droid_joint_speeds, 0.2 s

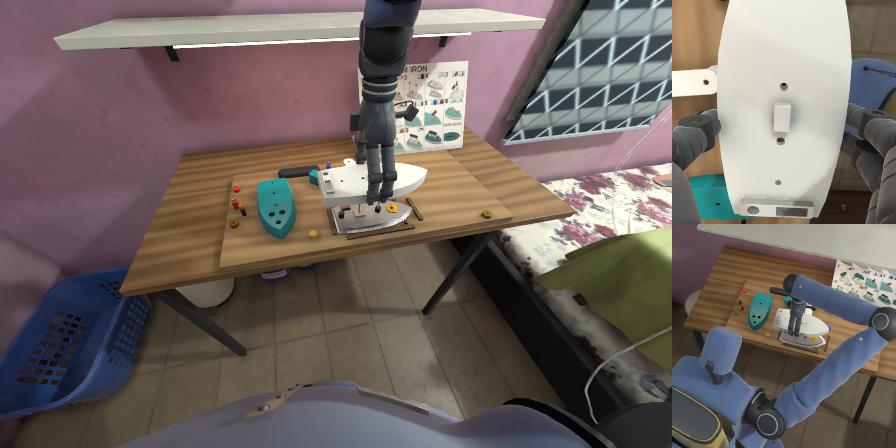R joints 135 27 -112 125 -68 32 -7, 571 -57 156, 0 -1 -100, -97 -24 0, 111, tips 0 -70 177, 15 63 178, -15 64 178. Torso joints 465. Base. Head 3 48. Camera 134 -1 479, 67 3 -74, 5 -100 0

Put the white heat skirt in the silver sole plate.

[-0.08, 0.00, -0.02, 0.04, 0.02, -0.10, 0.03, 0.37, 0.000, 0.000, 0.000, 0.000, 0.000, 0.000, 0.000, 0.000, 0.000, 0.000, 0.000, 0.000, 0.00, 0.00, 0.00]
